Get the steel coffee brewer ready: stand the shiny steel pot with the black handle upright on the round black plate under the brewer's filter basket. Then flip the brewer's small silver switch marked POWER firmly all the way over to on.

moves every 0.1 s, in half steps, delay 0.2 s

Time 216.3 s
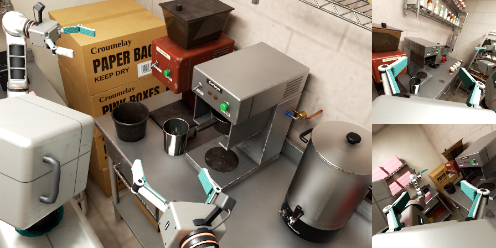C541 R502635366472507596589538523144e567693272 L424643510597507475475501403144e357714490

hold
L508506500500498502500
L522516503500496504500
L544536503500490506500
L566556506502486510500
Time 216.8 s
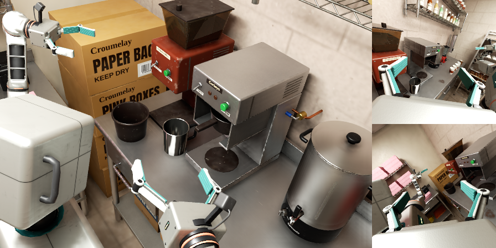C541 R502635366472507596589538523144e567693272 L424643510597507475475501403144e357714490

L584574508502482512500
L594586509502480514500
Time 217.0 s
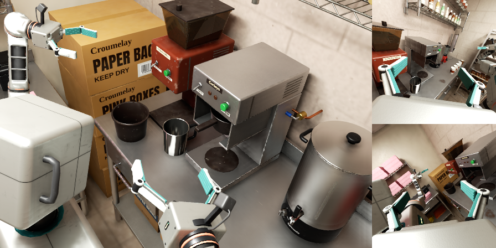C541 R502635366472507596589538523144e567693272 L427645510597508477477500403144e358716490

L596594509502478512500
L596598509502478512500e531566479
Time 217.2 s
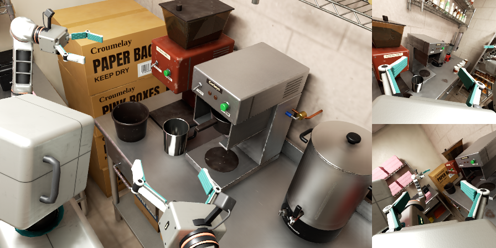C541 R502635366472507596589538523144e567693272 L433650511598512481481500402144e359719489

L594600509500478510500
L594600509500478508500
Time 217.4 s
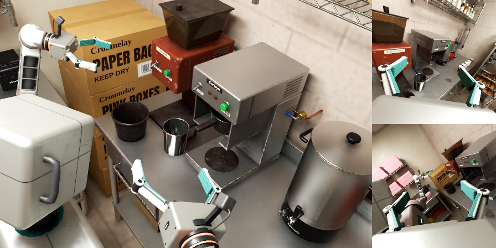C541 R502635366472507596589538523144e567693272 L441658512598515487487500401144e361724488

L592602507500478506500
L590602507500478504500
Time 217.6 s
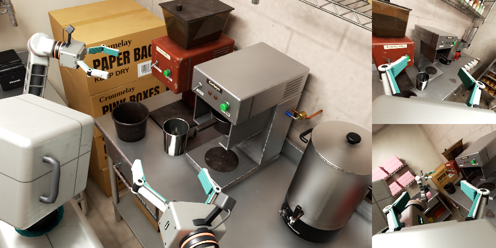C541 R502635366472507596589538523144e567693272 L449666512598518493493500400144e363729486

L590602505500478502500
L590604505500478502500e537574453
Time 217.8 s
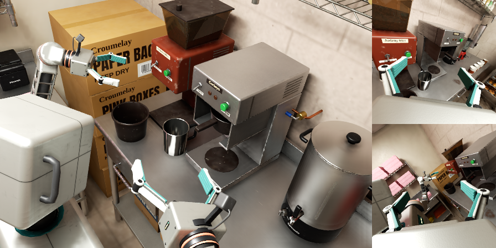C541 R502635366472507596589538523144e567693272 L456674513598520499499499400144e366735483

L590604503500476500500e542576447
L588604503500476498500e544578441
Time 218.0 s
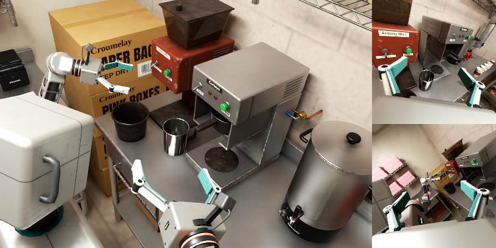C541 R502635366472507596589538523144e567693272 L463682514598521505505499400144e368740480

L586604500502476496500e546578433
L586606500502476496500e548578425
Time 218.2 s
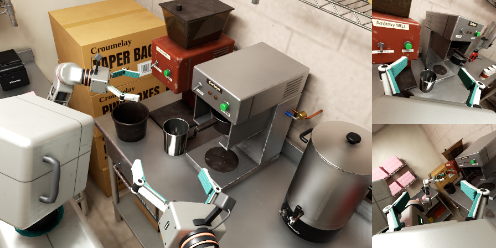C541 R502635366472507596589538523144e567693272 L471690515597521511512499401144e371746476

L584608500502476494500e552578413
L584608498502476492500e557578404
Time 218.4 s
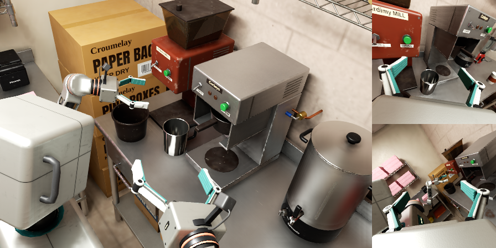C541 R502635366472507596589538523144e567693272 L478699515596520518518499402144e375753471

L578606496504478490500e559574394
L572604494504478490500
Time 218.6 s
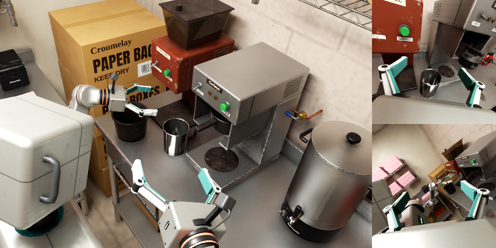C541 R502635366472507596589538523144e567693272 L485707515595519524525500403144e379759465

L558590494504482490500
L544572493502486492500
